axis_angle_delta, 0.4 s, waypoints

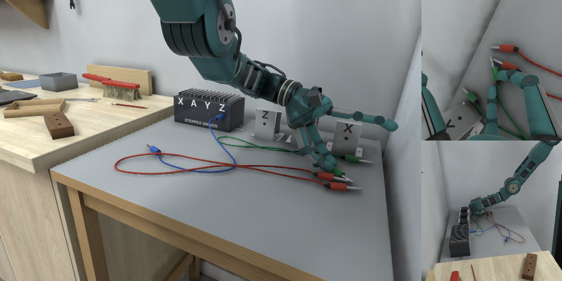R 459 -245 27, -26 -60 -76, 6 77 -63, 90, tips 0 -116 131, 19 11 152, -19 11 153. Base. Camera -91 -218 271, 84 38 -39, 42 -91 1

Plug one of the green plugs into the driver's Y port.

position: 0.4 -0.5 -0.6; rotation: -0.23 -0.97 -0.03 8.3; thumb: 0.0 0.0 -0.1; index: 0.0 0.0 0.0; middle: 0.0 0.0 0.0
base: 0.0 0.0 0.0
